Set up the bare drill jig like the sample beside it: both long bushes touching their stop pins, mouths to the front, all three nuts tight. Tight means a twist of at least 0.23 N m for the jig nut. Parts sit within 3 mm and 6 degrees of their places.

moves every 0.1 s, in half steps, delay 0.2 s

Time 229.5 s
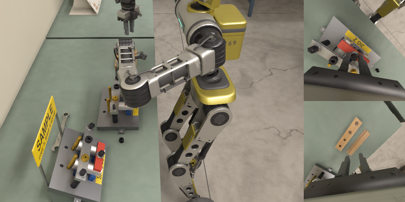C540 R467689610500600500560500580028e515637663 L471705511500600500557500418025e484646440

hold
hold
hold
L500500500500548500500
L500500500500596500500
L500500500500612500500e497484501
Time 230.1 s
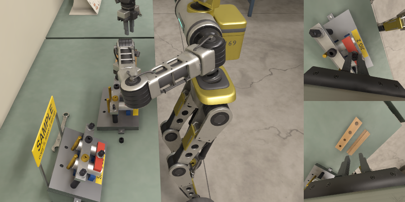C540 R467689610500600500560500580028e515637663 L471705511500600500578500438016e484647440

L500500500500614500500
L500500500500614500500
L500500500500614500500
L500500500500614500500e498484499
L500500500500614500500
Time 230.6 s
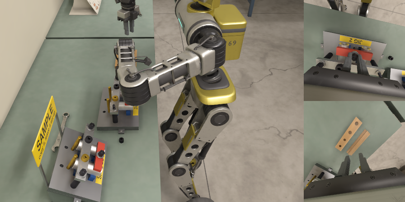C540 R467689610500600500560500580028e515637663 L471705511500600500488500401016e484644440

L500500500500614500500
L500500500500614500500
L500500500498614499500
L500500500500614500500e498490503
L502500501500612500500
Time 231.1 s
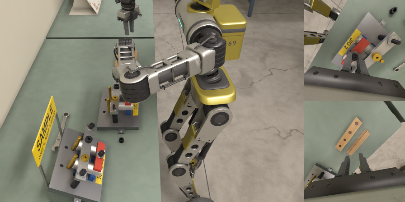C540 R467689610500600500560500580028e515637663 L471705511500600500406500465016e483642440

L502500501500612500500
L502500501500614500500e498490503
L502500501500614500500
L502500501500614500500
L502500501500614500500
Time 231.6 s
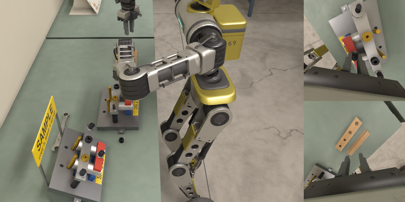C540 R467689610500600500560500580028e515637663 L471705511500600500425500566016e483639441

L502500501500614500500e497486505
L502500501500614500500
L502500501500614500500
L502500501500614500500
L502500501500614500500
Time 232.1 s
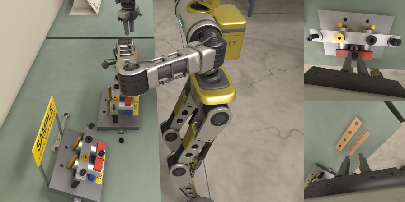C540 R467689610500600500560500580028e515637663 L471705511500600500524500597016e483637441

L502500501500606500500
L501500498500566500500
L501500498500522500500e500492500
hold
L500500500500500500500
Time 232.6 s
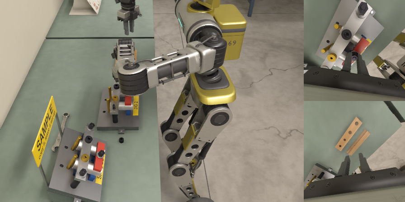C540 R467689610500600500560500580028e515637663 L471705511500600500592500538016e482636441

hold
L500500500500500500515
L501500498500500500509
hold
L500500500
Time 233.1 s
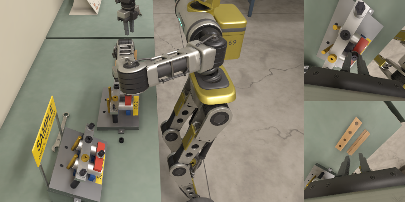C540 R467689610500600500560500580028e515636663 L471705511500600500593500536031e482635441

L499500502500490500500
L499500502500450500500
L500500500500408500500
L501500498500390500500
L500500500500388500500e498502499
